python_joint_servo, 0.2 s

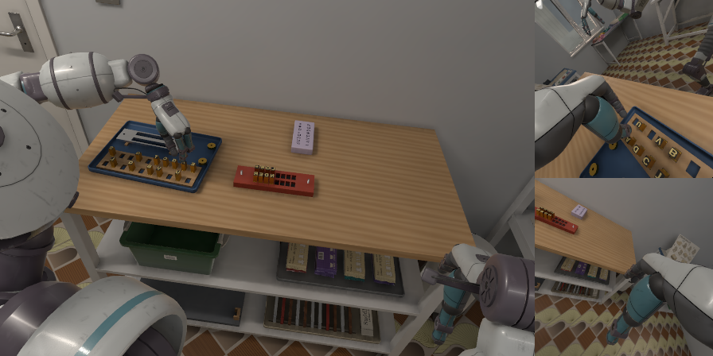R joints 15 65 63 123 81 -100 10, 469 -595 237, 0 0 -100, 100 0 0, 119, tips 21 -13 152, 30 130 154, 6 130 155. L joints 119 52 -81 100 122 -73 -61, 689 151 101, -1 -7 -100, 24 97 -6, 7, tips 21 -38 153, 23 -77 155, 8 -55 93. Torso joints 303. Base. Camera 20 -418 831, 67 27 -69, 43 -90 6
right.servo_j([0.255, 1.130, 1.107, 2.146, 1.408, -1.746, 0.175])
right.gripper.move(0.119)
right.move_thumb(0.021, -0.013, 0.152)
right.move_index(0.030, 0.130, 0.154)
right.move_middle(0.006, 0.130, 0.155)
left.servo_j([2.072, 0.916, -1.409, 1.744, 2.121, -1.268, -1.066])
left.gripper.move(0.007)
left.move_thumb(0.021, -0.038, 0.153)
left.move_index(0.023, -0.077, 0.155)
left.move_middle(0.008, -0.055, 0.093)
torso.move(0.303)
base.move(0.000, 0.000, 0.000)

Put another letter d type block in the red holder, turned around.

left.servo_j([2.071, 0.893, -1.399, 1.675, 2.181, -1.507, -1.345])
